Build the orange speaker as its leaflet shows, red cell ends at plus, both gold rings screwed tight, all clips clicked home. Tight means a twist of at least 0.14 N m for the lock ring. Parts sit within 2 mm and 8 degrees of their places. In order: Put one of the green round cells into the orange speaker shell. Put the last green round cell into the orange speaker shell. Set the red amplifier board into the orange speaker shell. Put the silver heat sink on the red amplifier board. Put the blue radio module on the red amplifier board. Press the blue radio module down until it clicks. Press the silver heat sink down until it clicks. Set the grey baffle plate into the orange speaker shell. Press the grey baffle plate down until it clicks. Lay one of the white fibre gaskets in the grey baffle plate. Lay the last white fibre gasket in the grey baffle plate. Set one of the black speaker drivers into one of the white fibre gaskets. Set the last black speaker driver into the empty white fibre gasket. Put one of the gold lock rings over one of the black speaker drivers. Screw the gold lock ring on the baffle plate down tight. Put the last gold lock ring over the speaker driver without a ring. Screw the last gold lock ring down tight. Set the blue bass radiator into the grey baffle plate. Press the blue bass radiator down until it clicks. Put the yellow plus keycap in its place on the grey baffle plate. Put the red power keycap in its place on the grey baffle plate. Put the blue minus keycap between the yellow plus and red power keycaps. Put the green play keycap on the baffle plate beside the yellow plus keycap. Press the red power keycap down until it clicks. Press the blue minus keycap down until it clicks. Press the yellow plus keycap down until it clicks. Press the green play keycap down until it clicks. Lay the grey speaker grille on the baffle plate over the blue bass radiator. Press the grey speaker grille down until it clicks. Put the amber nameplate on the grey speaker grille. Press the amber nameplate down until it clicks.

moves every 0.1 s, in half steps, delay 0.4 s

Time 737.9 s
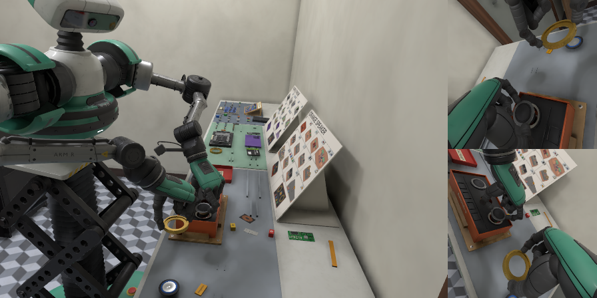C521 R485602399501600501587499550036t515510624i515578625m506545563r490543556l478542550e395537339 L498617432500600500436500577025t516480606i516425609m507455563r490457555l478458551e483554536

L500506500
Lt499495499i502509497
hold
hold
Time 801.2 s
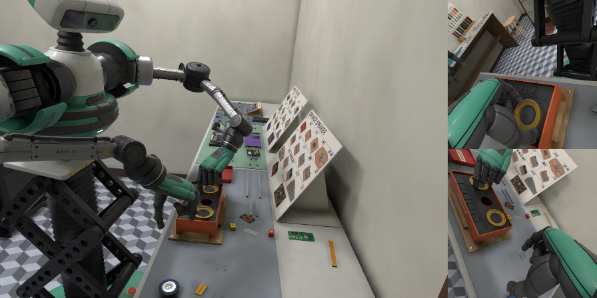C521 R485602400501600500587499550041t515508625i515584626m506543574r490540566l479539560e396535339 L501618466500600500577501564034t519487624i514419625m506456569r490460561l479461555e482543547

L501502498m500500497r500499498
hold
L501502496500502500500t493491499i502510499m500499499l500499499
Lt497497500i500504500m500500501r500500501
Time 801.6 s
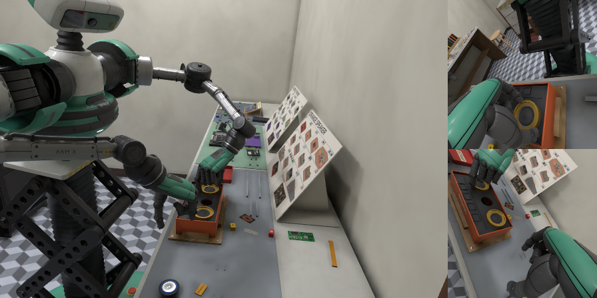C521 R485602400501600500587499550041t515508625i515584626m506543574r490540566l479539560e396535339 L501618466499600500586501550034t520486625i515419625m506456566r490459558l479460553e483543542

Lt500501500i500499500l500500501
Lt500501500l500501501
Lt499502500i500498500
Lt499503500i500498500
Lt498503500i500497500
